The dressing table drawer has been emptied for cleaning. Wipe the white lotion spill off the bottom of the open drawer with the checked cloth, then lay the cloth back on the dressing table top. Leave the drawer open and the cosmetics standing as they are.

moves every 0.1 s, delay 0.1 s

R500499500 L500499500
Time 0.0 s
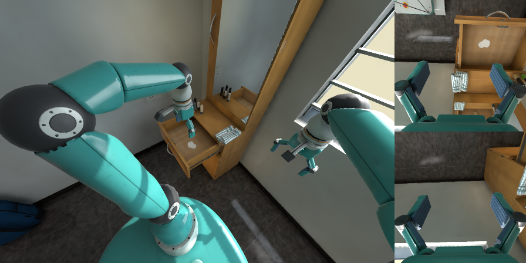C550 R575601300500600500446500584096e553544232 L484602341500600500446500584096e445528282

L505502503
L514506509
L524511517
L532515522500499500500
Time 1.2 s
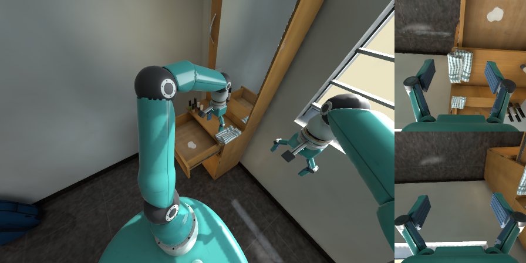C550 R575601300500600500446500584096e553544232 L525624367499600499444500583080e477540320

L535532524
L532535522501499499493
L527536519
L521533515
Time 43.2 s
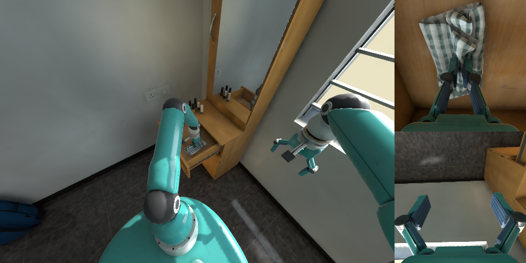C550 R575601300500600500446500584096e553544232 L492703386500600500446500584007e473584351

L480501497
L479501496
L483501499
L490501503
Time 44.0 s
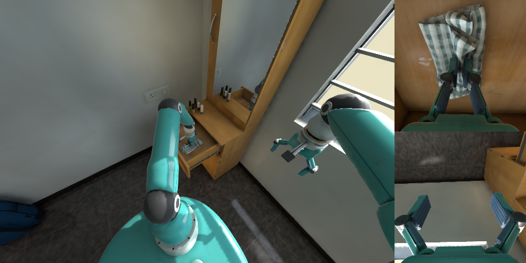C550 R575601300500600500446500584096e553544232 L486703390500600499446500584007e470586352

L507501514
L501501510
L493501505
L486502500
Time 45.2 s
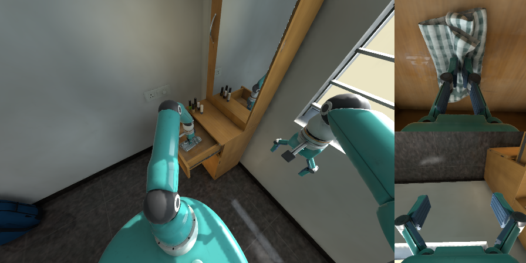C550 R575601300500600500446500584096e553544232 L484703394500600500446500584007e469587352

hold
hold
hold
hold
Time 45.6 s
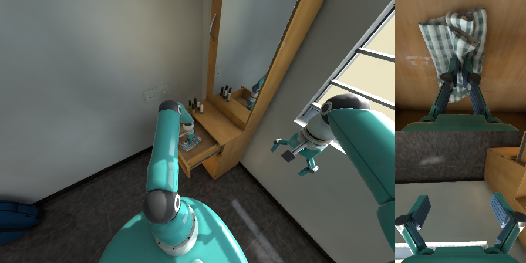C550 R575601300500600500446500584096e553544232 L484703394500600500446500584007e469587352

L506502499
L515502500
L516502497
L511501492
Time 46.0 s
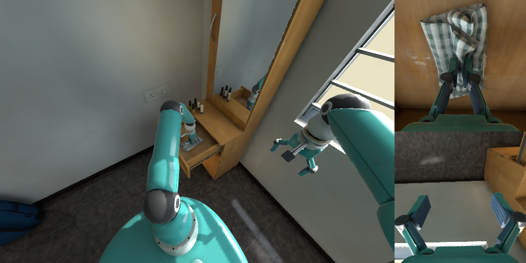C550 R575601300500600500446500584096e553544232 L488703394499600500446500584007e471588352

L502502486
L495502482
L491501479
L491502478
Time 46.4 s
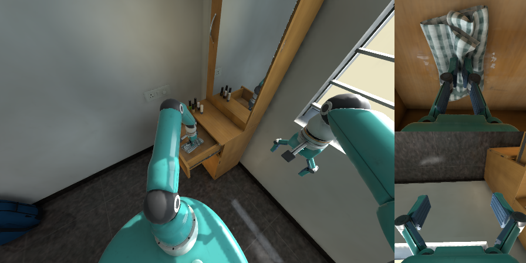C550 R575601300500600500446500584096e553544232 L487703388500600501446499584007e470584351

L496502482
L502501486
L511502492
L518502497
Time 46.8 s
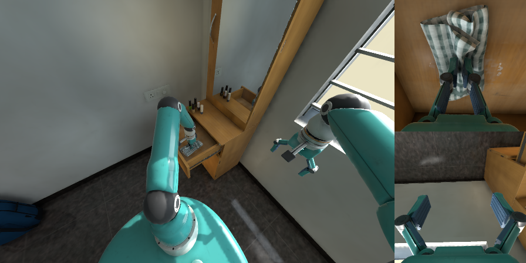C550 R575601300500600500446500584096e553544232 L487703382500600500446500584007e470582351

L522502502
L522502505
L516501503
L509502498
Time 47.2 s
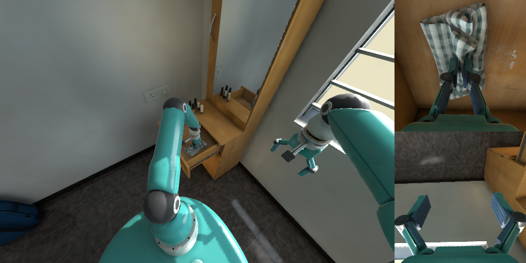C550 R575601300500600500446500584096e553544232 L495703384499600500446500584007e475583351

L499502491
L491502485
L486502482
L485502482
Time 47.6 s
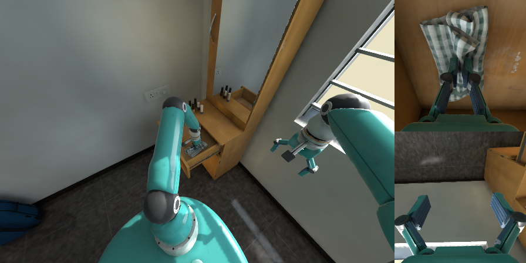C550 R575601300500600500446500584096e553544232 L493703379500600501446500584007e473581350

L491502486
L498502490
L508502496
L516501501
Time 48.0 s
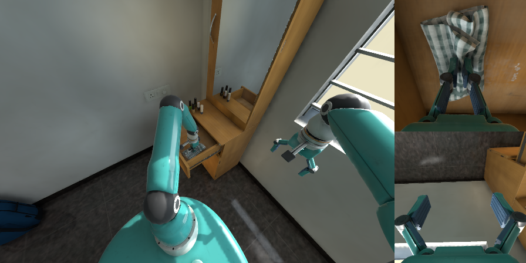C550 R575601300500600500446500584096e553544232 L492703376500600500446500584007e473580350

L520501505
L520501506
L515501503
L508502498
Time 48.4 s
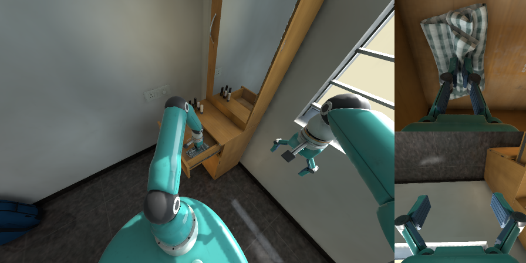C550 R575601300500600500446500584096e553544232 L499703377499600500446500584007e477581350

L499501492
L492501486
L492502488
hold
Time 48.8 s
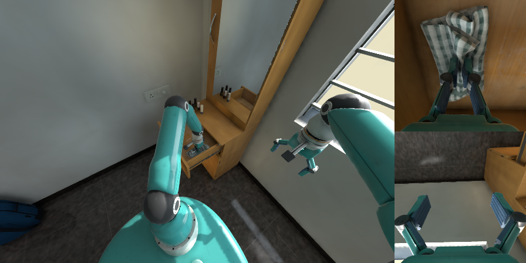C550 R575601300500600500446500584096e553544232 L497703374500600501446500584007e476580350

L498501497
hold
hold
L499489498
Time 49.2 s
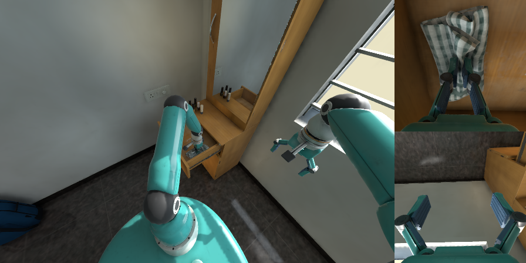C550 R575601300500600500446500584096e553544232 L497703374500600500446500584007e476580350

L499476498499499501500
L499462500
L499455501
L495456507
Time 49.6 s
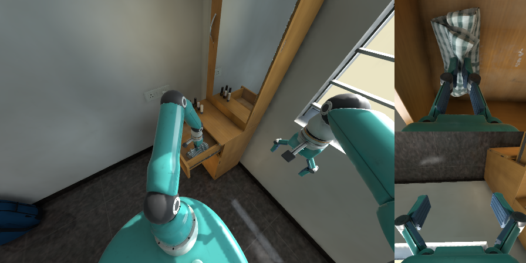C550 R575601300500600500446500584096e553544232 L497689374499600500445500584007e474568345

L489463515
L480478527
L475491536
L473498540
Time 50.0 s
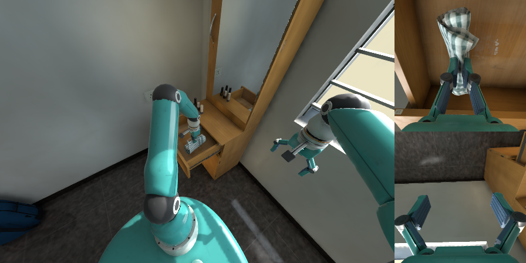C550 R575601300500600500446500584096e553544232 L490678384499600499445500584007e470565343

L472501540
L474506537
L477514533
L486525520
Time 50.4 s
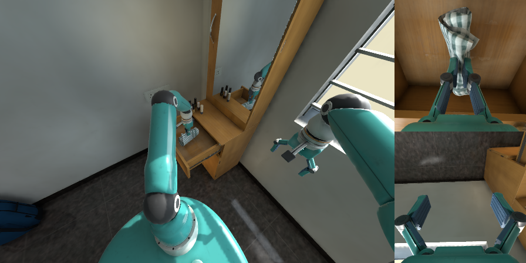C550 R575601300500600500446500584096e553544232 L479682401500600499445501584007e466576349

L494533507
L499532501
L500526500
L500517500
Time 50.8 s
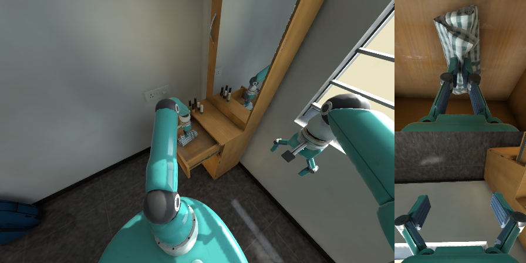C550 R575601300500600500446500584096e553544232 L478696403499600499445500584007e466587352

L500511499
L500508499
L500508500
L500508500
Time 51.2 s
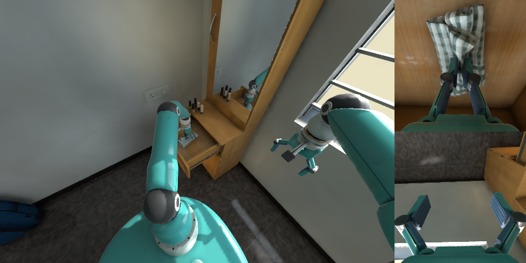C550 R575601300500600500446500584096e553544232 L478700403499600499445500584007e467591353

L500508499
L500505499
hold
hold
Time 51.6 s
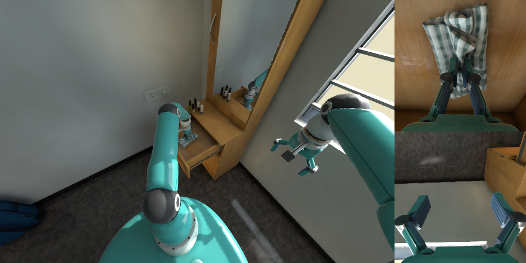C550 R575601300500600500446500584096e553544232 L478702403499600500445500584007e467593353

hold
hold
hold
hold
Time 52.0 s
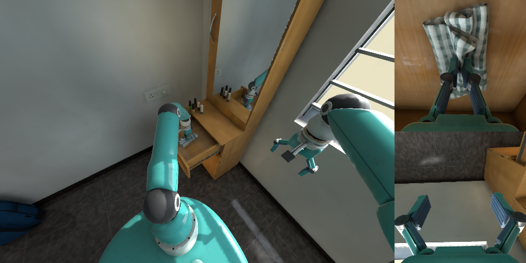C550 R575601300500600500446500584096e553544232 L478702403499600500445500584007e467593353

L502500501
L509500505500501499500
L513500507
L509500504
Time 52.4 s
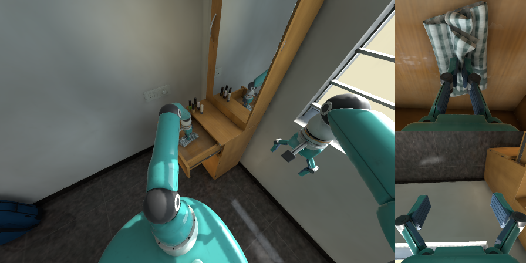C550 R575601300500600500446500584096e553544232 L481702404500600499446501584007e469594354

L501500499
L493501493
L488501489
L485501487
